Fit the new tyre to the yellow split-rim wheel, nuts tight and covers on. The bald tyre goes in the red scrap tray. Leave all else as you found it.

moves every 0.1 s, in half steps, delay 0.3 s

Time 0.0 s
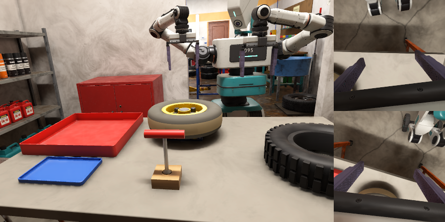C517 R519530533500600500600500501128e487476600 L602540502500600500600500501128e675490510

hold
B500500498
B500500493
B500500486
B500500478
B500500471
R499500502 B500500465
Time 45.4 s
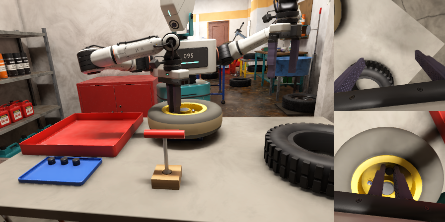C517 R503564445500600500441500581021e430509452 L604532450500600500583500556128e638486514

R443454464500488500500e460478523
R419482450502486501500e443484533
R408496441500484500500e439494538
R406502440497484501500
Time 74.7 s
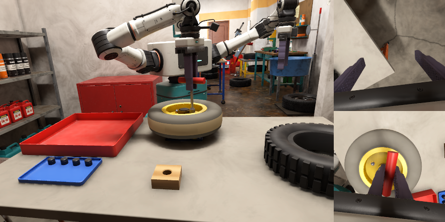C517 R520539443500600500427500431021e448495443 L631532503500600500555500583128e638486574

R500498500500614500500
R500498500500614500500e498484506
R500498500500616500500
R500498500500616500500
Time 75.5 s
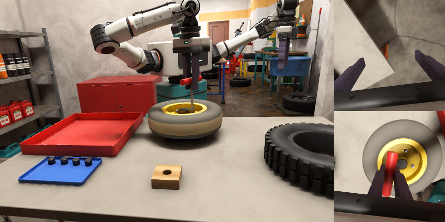C517 R520539443500600500447500585021e447490445 L631532503500600500555500583128e638486574

R500498500502614501500
R500498500500616500500
R498500499500616500500e494484509
R498500499500614500500
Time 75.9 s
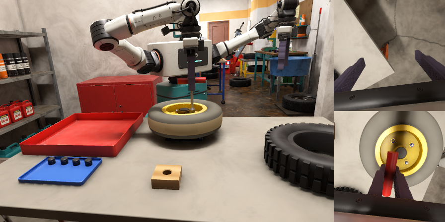C517 R520539442500600500532500595021e447487447 L631532503500600500555500583128e638486574

R499498502500614500500
R499498502500616500500e495482511
R500498500500616500500
R500498500500614500500
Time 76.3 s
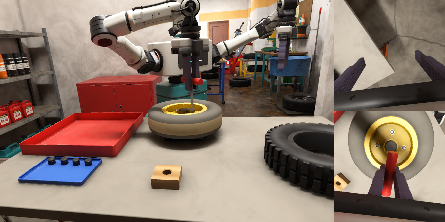C517 R520539442500600500594500535021e446484448 L631532503500600500555500583128e638486574

R502500501500614500500e497482512
R502500501498608499500
R499504502498566499500
R498512499500522500500
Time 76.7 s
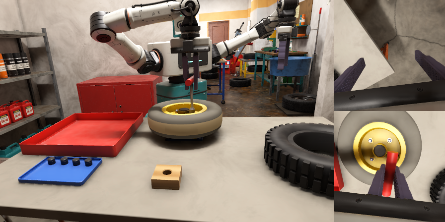C517 R520539442500600501586500449021e445480451 L631532503500600500555500583128e638486574

hold
R500502500
hold
hold
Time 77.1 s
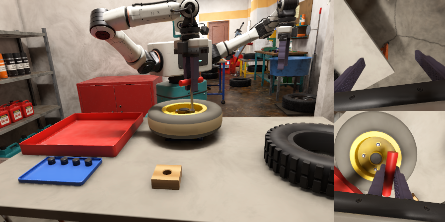C517 R520541442500600500558500419021e445479451 L631532503500600500555500583128e638486574

R500500500500452500500
R500500500500402500500e499512493
R501500498500386500500
R501500498500386500500
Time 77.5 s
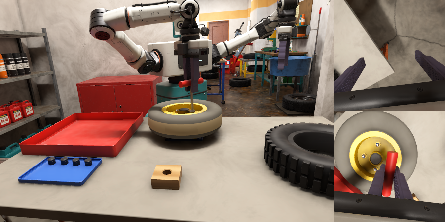C517 R520541443500600500563500422021e445480451 L631532503500600500555500583128e638486574

R501500498500386500500e501514492
R500498500500384500500
R502498501500384500500
R502500501500386500500e502510494
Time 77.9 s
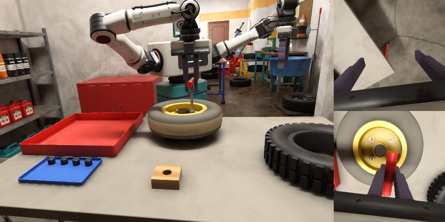C517 R520541442500600500599500487021e445483449 L631532503500600500555500583128e638486574

R500500500501386498500
R500500500501384498500
R502500501500384500500e503514493
R502500501500386500500
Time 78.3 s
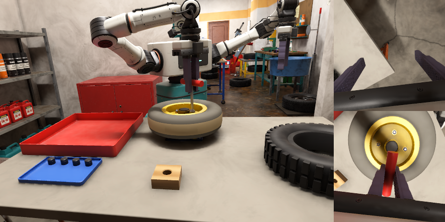C517 R520541442499600500573500568021e446486447 L631532503500600500555500583128e638486574

R502498501500386500500
R500498500500384500500e500510496
R499498502500384500500
R499498502500386500500
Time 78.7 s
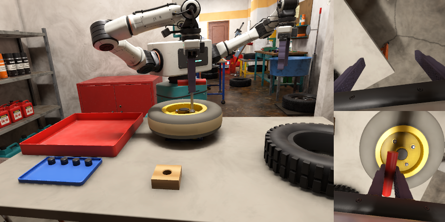C517 R520541442499600500482500598021e447490445 L631532503500600500555500583128e638486574

R500500500500386500500e502510496
R500500500500384500500
R500500500500384500500
R500500500500386500500e500512496
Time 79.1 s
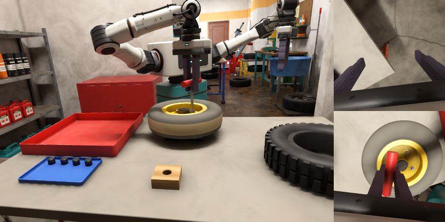C517 R520541443500600500412500548021e447492444 L631532503500600500555500583128e638486574

R500500500500386500500
R500498500500384500500e499508497
R498498499500384500500
R498498499500394500500
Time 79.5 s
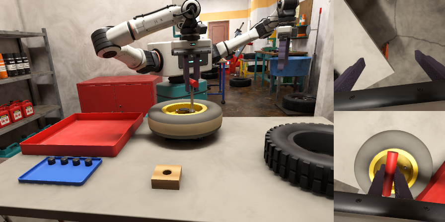C517 R520541443500600500407500462021e448495443 L631532503500600500555500583128e638486574

R500500500500434500500
hold
hold
R500500500500500500500
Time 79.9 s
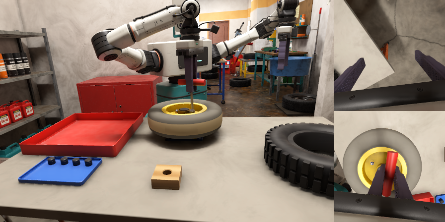C517 R520541443500600500464500407021e449498442 L631532503500600500555500583128e638486574

hold
R500496500500502500500
R500482500500514500500
R500468500500534500500e502478505
R498464504498566499500e501470509
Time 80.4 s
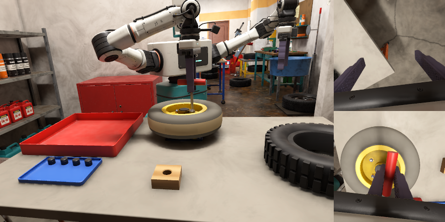C517 R520541443500600500467500406021e449498442 L631532503500600500555500583128e638486574

R495468507500596500500e493460517
R492478510500608500500e489464517
R490486513500610500500e488476513
R487494516500610500500e485484511
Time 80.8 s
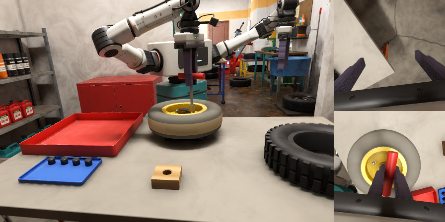C517 R519534443500600500427500432021e448491444 L631532503500600500555500583128e638486574

R486498518500612500500e485488511
R488498519500612500500e485488511
R487498521500612500500e484488513
R486498518500612500500e484488513
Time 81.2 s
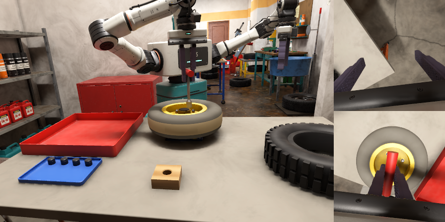C517 R516532447500600499401500511021e445487447 L631532503500600500555500583128e638486574

R486498518502612501500e484488513
R486500518502612501500e484486513
R488500519500612500500e484488513
R489498517500610500500e486488514
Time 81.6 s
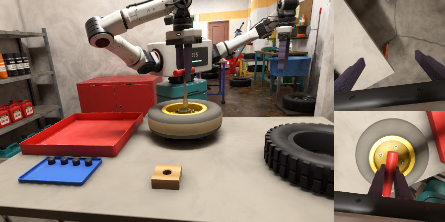C517 R513532451500600500444500583021e441484450 L631532503500600500555500583128e638486574

R487498516502610501500e485488515
R486498518502612501500e482488517
R488500519500612500500e482488517
R488500519500612500500e485494511
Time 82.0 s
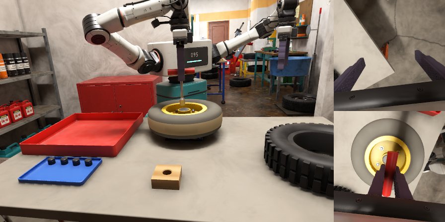C517 R511532454500600500515500599021e439482452 L631532503500600500555500583128e638486574

R486500518500612500500
R489506517500612500500
R490510513500612500500e485492515
R492516510500612500500e487498510
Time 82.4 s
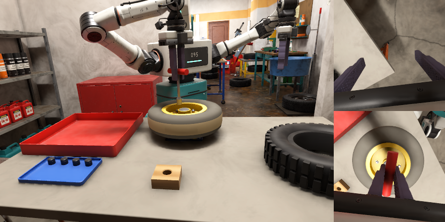C517 R508532459500600500590500543021e434480456 L631532503500600500555500583128e638486574

R494520509500606500500e493514495
R498526506501584498500
R499526502501558498500
R500522500500530500500
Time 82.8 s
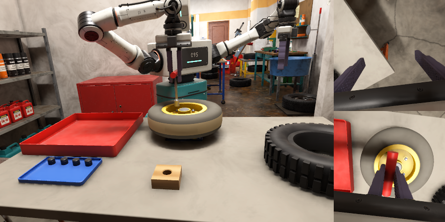C517 R506536461500600500592500461021e432481457 L631532503500600500555500583128e638486574

R500518500500510500500
R500510500
hold
hold
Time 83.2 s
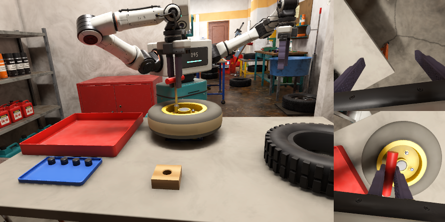C517 R506541462500600500578500437021e431482457 L631532503500600500555500583128e638486574

R500500500500452500500
R500500500500402500500
R501498498500388500500e506510491
R501498498500388500500
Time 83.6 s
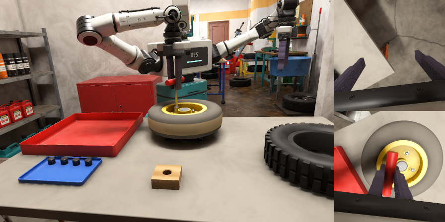C517 R506542462500600500586500449021e431484456 L631532503500600500555500583128e638486574

R500498500498388499500
R500498500498386499500e503510493
R500500500500386500500
R500500500499388502500
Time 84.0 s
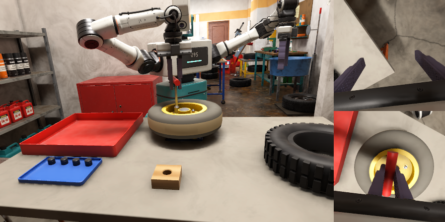C517 R506542461500600501597500523021e432486454 L631532503500600500555500583128e638486574

R500500500499388502500e505508493
R500500500500386500500
R500498500500386500500
R500498500500388500500e504506495
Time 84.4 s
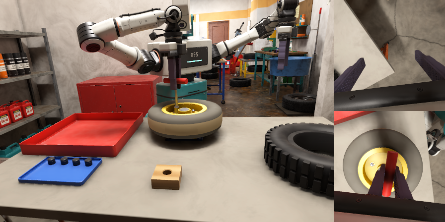C517 R506542462500600500545500589021e433489452 L631532503500600500555500583128e638486574

R500500500500388500500
R499500502497386501500
R500500500499386502500e503508493
R498500499500388500500
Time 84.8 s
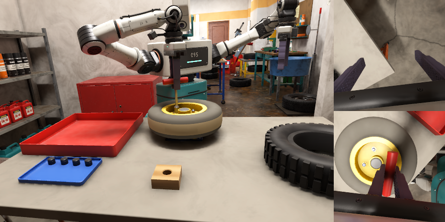C517 R506542461500600501461500592021e434491451 L631532503500600500555500583128e638486574

R498500499500388500500
R500500500499386502500e505508493
R500498500499386502500
R498498499500386500500e502508496
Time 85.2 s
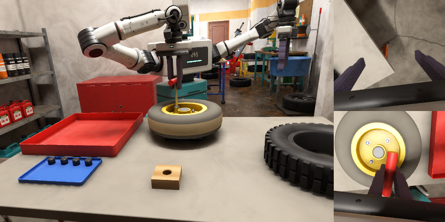C517 R506542462500600500404500529021e434493449 L631532503500600500555500583128e638486574

R498498499500388500500
R500500500498388499500
R500500500497386501500e504508495
R500498500499394502500
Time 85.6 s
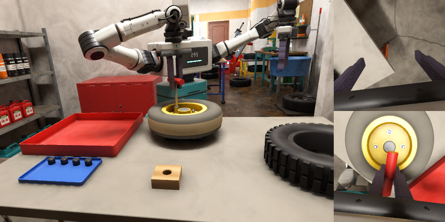C517 R506541462500600500416500445021e435496448 L631532503500600500555500583128e638486574

R499492497500436500500
R498486499500486500500
R500488500498546499500
R502496501497592501500e498482506
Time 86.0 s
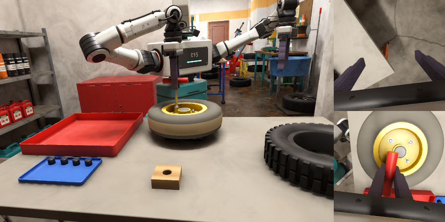C517 R506541462500600500483500401021e436498447 L631532503500600500555500583128e638486574

R500500500500612500500
R500498500500614500500
R500498500500614500500e493488506
R502500501500614500500
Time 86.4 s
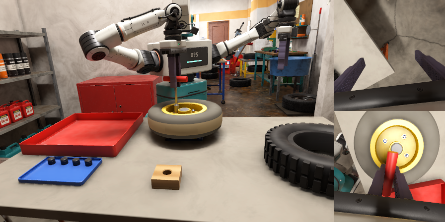C517 R506540462500600499432499427021e436495448 L631532503500600500555500583128e638486574

R500500500500616500500
R500498500500616500500e493486508
R500498500500614500500
R500498500500614500500
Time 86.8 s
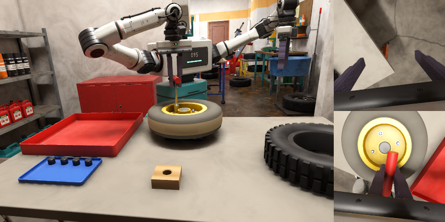C517 R506540462499600500400499506021e435493449 L631532503500600500555500583128e638486574

R500500500500616500500e495488507
R500500500500616500500
R500498500500614500500
R500498500500614500500e494488509
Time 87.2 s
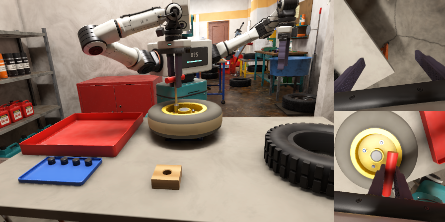C517 R506540461500600500442500582021e434490451 L631532502500600500555500583128e638486574

R500498500500616500500
R500498500500616500500e495484511
R500500500500614500500
R500500500500614500500
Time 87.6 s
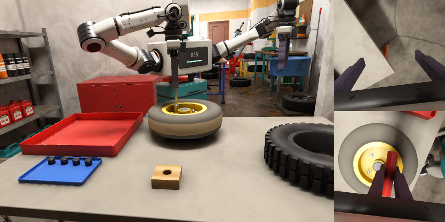C517 R506540461500600500527500596021e433488452 L631532503500600500555500583128e638486574

R500500500500616500500e494488509
R500498500501616498500
R499498502501614498500e493486512
R499500502500614500500
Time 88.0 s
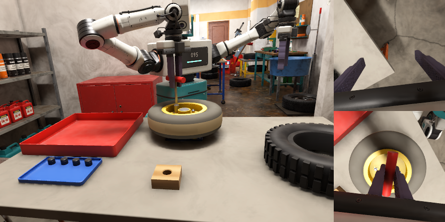C517 R506540461500600500587500550021e433486454 L631532503500600500555500583128e638486574

R500498500500616500500
R500500500500608500500
R500506500500566500500e501504498
R500512500500522500500
